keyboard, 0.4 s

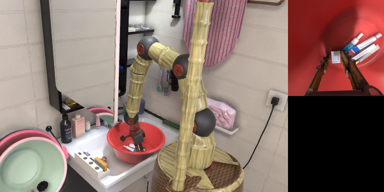R 49 938 1263, 27 96 12, -36 -1 93, 42. Camera 971, 3 40 92, 100 -6 0

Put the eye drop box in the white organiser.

> a8 f2 s3 x17
